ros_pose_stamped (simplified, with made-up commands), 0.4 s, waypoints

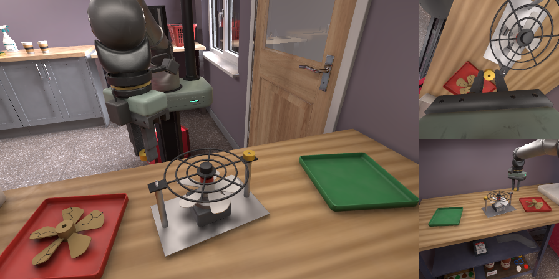R 696 -92 1024, -1 0 -100, 77 64 -1, 25. Base. Camera 1082 -63 1258, -84 22 -50, 27 96 -3
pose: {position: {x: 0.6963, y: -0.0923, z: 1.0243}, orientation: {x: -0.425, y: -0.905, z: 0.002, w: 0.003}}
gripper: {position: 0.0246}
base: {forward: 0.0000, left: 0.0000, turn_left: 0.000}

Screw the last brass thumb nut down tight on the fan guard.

pose: {position: {x: 0.7377, y: -0.0805, z: 1.0368}, orientation: {x: -0.286, y: -0.958, z: 0.002, w: 0.000}}
gripper: {position: 0.0004}
